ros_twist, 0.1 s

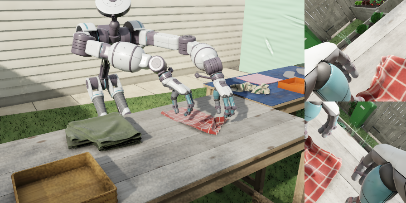R 1025 -51 902, 11 0 -99, 94 32 10, 41, tips 22 27 153, 30 88 154, 6 88 155. L 1087 160 868, 8 1 -100, -99 15 -8, 46, tips 21 -25 153, 30 -92 154, 6 -91 154. Base. Camera 2004 -803 1383, -81 48 -33, 52 86 -2

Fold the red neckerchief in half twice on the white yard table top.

right_twist: {linear: {x: -0.088, y: -0.109, z: 0.013}, angular: {x: -0.02, y: 0.04, z: -0.07}}
right_gripper: {position: 0.040}
right_thumb: {thumb_x: 0.000, thumb_y: 0.000, thumb_z: 0.000}
right_index: {index_x: 0.000, index_y: 0.000, index_z: 0.000}
right_middle: {middle_x: 0.000, middle_y: 0.000, middle_z: 0.000}
left_twist: {linear: {x: -0.067, y: 0.014, z: 0.103}, angular: {x: -0.01, y: 0.01, z: -0.29}}
left_gripper: {position: 0.046}
left_thumb: {thumb_x: 0.000, thumb_y: 0.000, thumb_z: 0.000}
left_index: {index_x: 0.000, index_y: 0.000, index_z: 0.000}
left_middle: {middle_x: 0.000, middle_y: 0.000, middle_z: 0.000}
cmd_vel: {linear: {x: 0.000, y: 0.000}, angular: {z: 0.00}}
